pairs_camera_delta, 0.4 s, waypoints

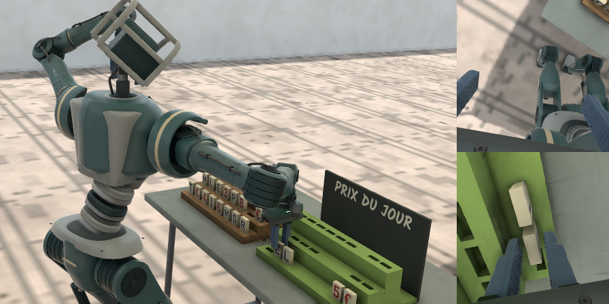R 146 259 1758, -5 95 31, -86 11 -50, 25. L -345 -248 2074, -4 95 31, 75 24 -62, 110. Base. Camera 846, 4 -95 -31

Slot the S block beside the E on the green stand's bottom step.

R: position x=-13 y=-61 z=+11 rotation rx=+0.3 ry=+0.4 rz=-0.3 | L: position x=+0 y=+0 z=+0 rotation rx=-0.5 ry=-0.1 rz=+0.2 | base forward=+0 left=+0 turn_left=+0.0
